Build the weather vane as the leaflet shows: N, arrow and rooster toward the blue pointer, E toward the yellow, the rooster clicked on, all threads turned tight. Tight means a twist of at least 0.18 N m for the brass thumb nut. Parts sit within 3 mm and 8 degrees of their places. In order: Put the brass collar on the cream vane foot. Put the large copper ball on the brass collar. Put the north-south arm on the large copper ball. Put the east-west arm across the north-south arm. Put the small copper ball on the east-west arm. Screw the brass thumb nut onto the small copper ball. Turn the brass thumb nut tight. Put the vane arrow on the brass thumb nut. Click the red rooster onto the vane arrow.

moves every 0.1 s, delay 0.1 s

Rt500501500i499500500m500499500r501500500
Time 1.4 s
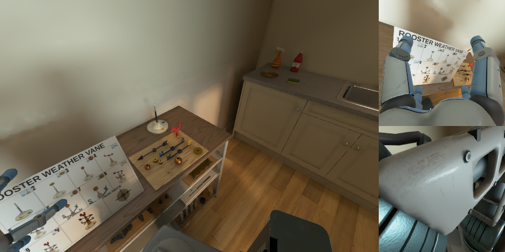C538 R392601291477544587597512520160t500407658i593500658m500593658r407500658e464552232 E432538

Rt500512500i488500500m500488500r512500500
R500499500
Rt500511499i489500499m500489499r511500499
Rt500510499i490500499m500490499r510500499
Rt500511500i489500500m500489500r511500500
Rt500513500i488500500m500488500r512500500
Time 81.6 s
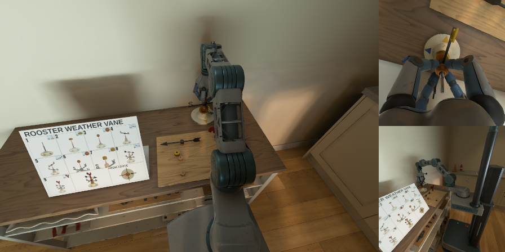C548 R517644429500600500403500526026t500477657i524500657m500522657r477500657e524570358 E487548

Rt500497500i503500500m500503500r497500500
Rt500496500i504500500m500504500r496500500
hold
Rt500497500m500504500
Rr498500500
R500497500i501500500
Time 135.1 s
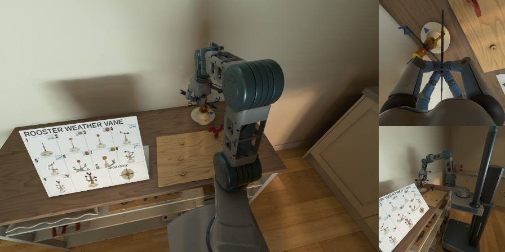C548 R507628411494595529410508458014t500484656i516500656m500517656r483500656e529550326 E487548

R511491521489472491500
R512491524488472493500
R513493528487475495500
R515496530488479497500
R513501525492486498500e492536542
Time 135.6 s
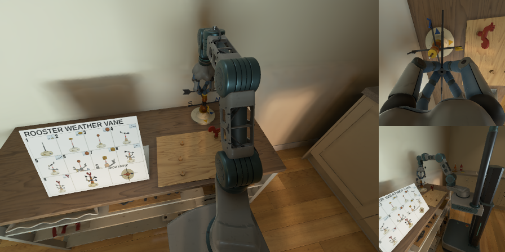C548 R513623423499600506442504418014t500484656i516500656m500517656r483500656e526564351 E487548

R511504517497493499500m501481489e490524527
R503502508e494513513
Re499506506
hold
R500500500500500500500
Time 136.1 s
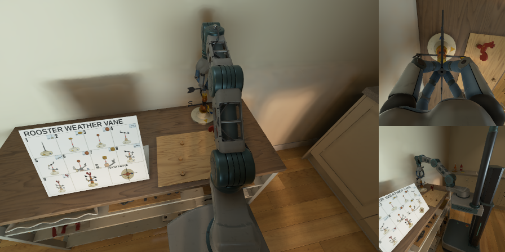C548 R516624429500600500451500413014t500484656i516500656m500517656r483500656e524571358 E487548

hold
Rm501480488
Rm501480488
Rm501481488
Rm501481488
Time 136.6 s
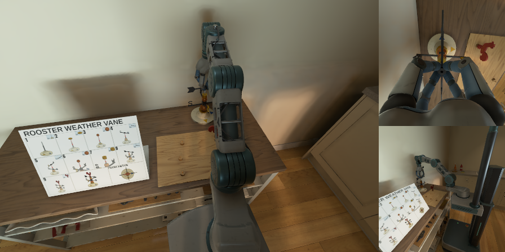C548 R517624429500600500451500413014t500484656i516500656m500517656r483500656e524571358 E487548

Rm501481489
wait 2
R500501501m501481489
R500504501m501481489
R499507500m501481489
R500508500m501481489
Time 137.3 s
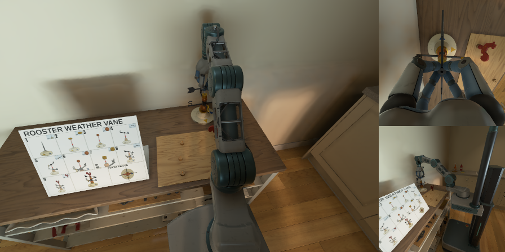C548 R516626429500600500451500413014t500484656i516500656m500517656r483500656e524571358 E487548

R500509500m501481489e505498500
R500510500m501481489e507498500
R500511500m501481489e504498500
R500512500m501481489e502499500
R500510500m501481489e501499500
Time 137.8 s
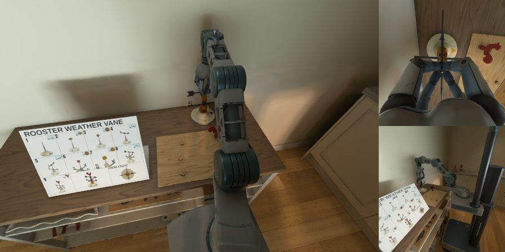C548 R516632429500600500451500413014t500484656i516500656m500517656r483500656e526571358 E487548

R500507500m501481489e500499500
R500504500m502481489
Rm502481489
Rm502481489
Rm502481489
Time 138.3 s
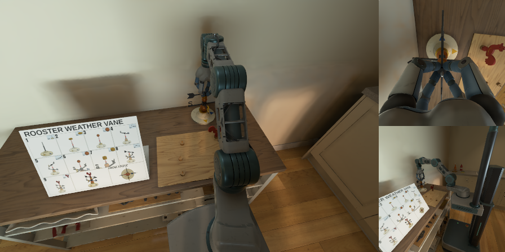C548 R516634429500600500451500413014t500484656i516500656m500517656r483500656e526570357 E487548

Rt500509496i487500493m501485492r512500494
Rt500503499i495500498m500495498r504500498
Rt500499500i501500500m500501500r499500500
Rt500497500i503500500m500503500r497500500
R500499500t500496500i504500500m500504500r496500500
hold
Rt500497500
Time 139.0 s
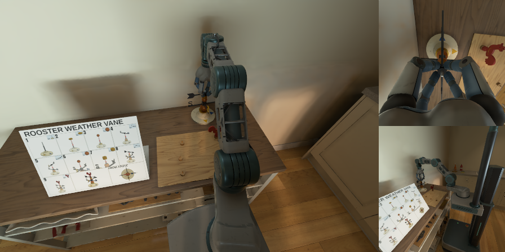C548 R516634429500600500451500413021t500480657i520500656m500520656r480500657e526570357 E487548

Rt500497500i502500500r498500500
Ri502500501m500502501r498500501
Rt500498501i502500501r498500501
Ri502500501m500502501
Rr499500500
hold
Rr499500500
R500499500
R500496500
R500490500
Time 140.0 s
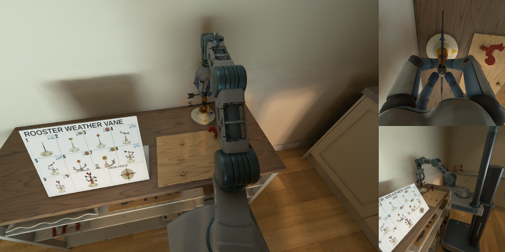C548 R516633429500600500451500413028t500476658i524500657m500524657r476500657e526571358 E487548

R500484498t500497500i503500500m500503500r497500500
R504483488505500501500
R509484476510501501500i503500500m500503500
R513489465514502501500e522456439
R513499461517502501500e530463431
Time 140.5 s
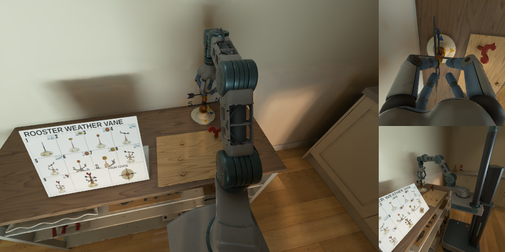C548 R519626421499599513450511414034t500473658i527500657m500527658r473500657e531557341 E487548

R515506458515502501500e531473433
R516510455505503500500e524485451
R516514455494504500500
R516519457483504500500
R515522459478503500500
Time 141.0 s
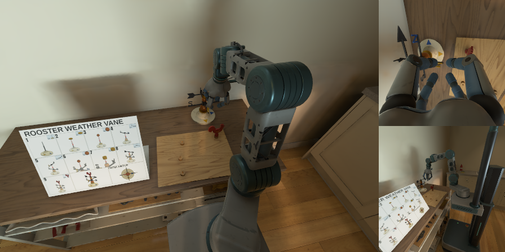C548 R528631398499599517445514418035t500473658i527500657m500527658r473500657e543549319 E487548

R513526465483502500500
R510528472490501500500
R506523482495500500500
R502515493
R500508499
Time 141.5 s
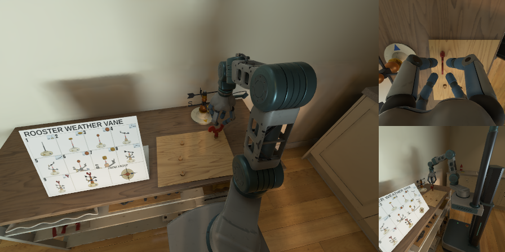C548 R533643386500600500443500418035t500473658i527500657m500527658r473500657e544549320 E487548

hold
hold
hold
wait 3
R500507500
R500516500
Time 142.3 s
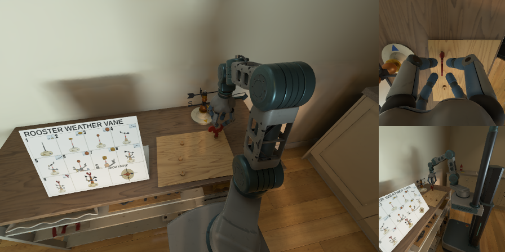C548 R533644386500600500443500418035t500473658i527500657m500527658r473500657e544550321 E487548

R500524500
R499529499
R499531499
R500531500
R500528500
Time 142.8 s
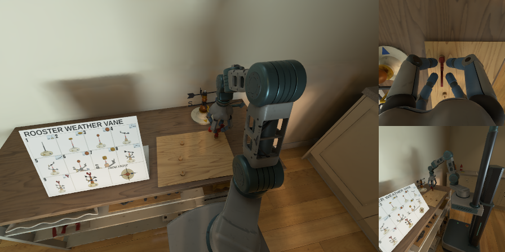C548 R532660386500600499443500418035t500473658i527500657m500527658r473500657e543552329 E487548

R500523500
R500516500
R500511500t500507500i495500500m500494500r506500500
R500506500t500513500i489500500m500488500r512500500
R500503499t500513500i489500500m500488500r512500500
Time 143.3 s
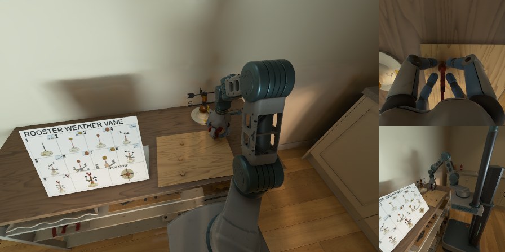C548 R532669385500600500443500418024t500479658i523500657m500522658r478500658e542554334 E487548

R500501500t500506500i489500500m500492500r510500500
Rt500500499i498500500m500500499r503500500
R500501500t500510494i488500493m500486492r512500493
Rt500518490i477500485m500474485r523500485
Rt500522487i470500479m500468479r530500479
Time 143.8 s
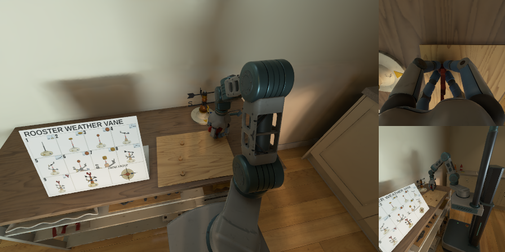C548 R532669386500600500443500418014t500484657i517500658m500518657r484500658e542555334 E487548

R500498500t500523486i468500478m500466477r532500478
R500496500t500523486i468500478r532500477
R500491499m500465476
R500486499
R499476499501500500500
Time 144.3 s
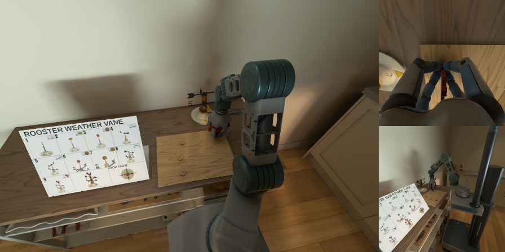C548 R533667385500600500443500418012t500486657i517500657m500517657r485500657e542553331 E487548

R498467501503500500500
R495459509507499500500
R491454518510498500500
R488454526511498500500
R488458531510498500500
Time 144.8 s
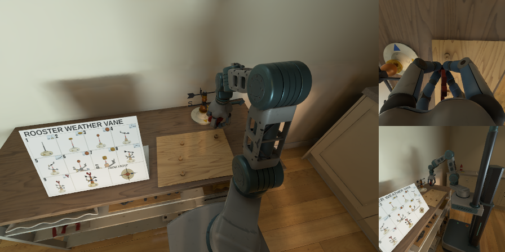C548 R530646391499599512445510417012t500486657i517500657m500517657r485500657e543549319 E487548

R487462536507498500500
R486465540503497500500
R485470545495497500500
R485475547490498500500
R489486539490499499500
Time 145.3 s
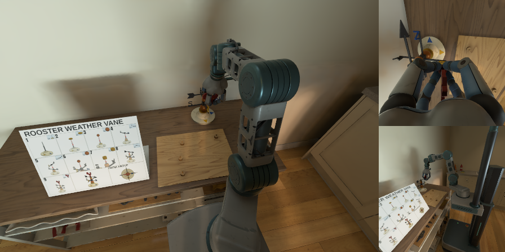C548 R522627412498599515449512415012t500486657i517500657m500517657r485500657e536554335 E487548

R492493528492499499500e482523542
R493496522494499500500e483523537
R493497522494500500500e481525535
R496499520496500499500e476524528
R497500515498500500500e480520520
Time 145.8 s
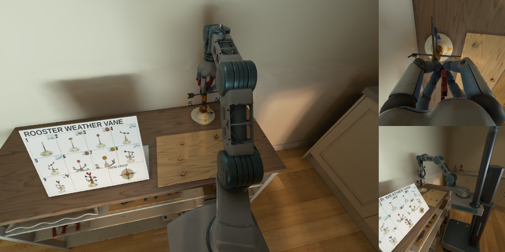C548 R517624426500600501450500414012t500486657i517500657m500517657r485500657e525567354 E487548

R496500509e491517514
R498500506t500522487i468501477e499510508
Re502501501
hold
hold
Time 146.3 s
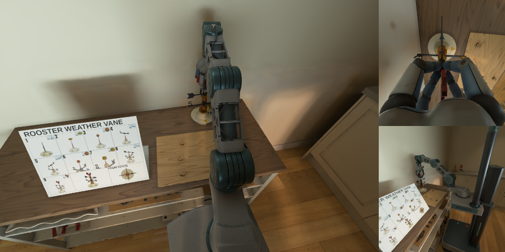C548 R516623429499600500450499414012t500486657i516500657m500517657r485500657e523572359 E487548

hold
R501500500
hold
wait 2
R500498499
R501496500
